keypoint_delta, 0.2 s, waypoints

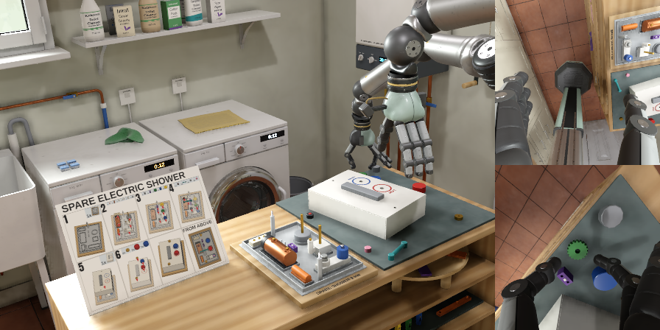R 376 847 1972, 1 100 0, 97 -1 -22, 45, tips 0 -32 145, 23 101 131, 0 30 147, -23 100 132. L 292 465 1119, 0 100 0, -29 0 96, 126, tips 0 76 145, 23 -74 147, 0 -74 147, -23 -74 147. Base. Camera 903, -2 38 92, 100 6 0

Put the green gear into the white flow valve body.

R500527501496499502504499498t500500500i500502499m500499500r500503497 L499500499500501501500501501 B500499500
